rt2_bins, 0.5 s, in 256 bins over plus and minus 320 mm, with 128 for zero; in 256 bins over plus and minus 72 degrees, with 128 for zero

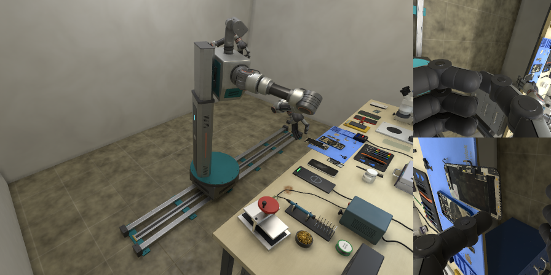R 466 -417 44, 36 -68 -63, -30 56 -77, 51, tips 0 1 139, 23 69 147, 0 69 147, -23 69 147. L 379 383 316, 39 -51 -77, 47 -61 64, 0, tips 0 1 145, 23 -11 108, 0 -11 108, -23 -11 108. Base. Camera -505 -1441 827, 23 80 -56, 96 -27 2

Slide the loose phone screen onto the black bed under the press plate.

0 128 128 121 127 128 128 154 128 128 128 128 127 128 128 127 128 128 127 128 128 128 128 128 128 128 255 128 128 128 128 128 128 128 128 128 128 128 128 128 128 128
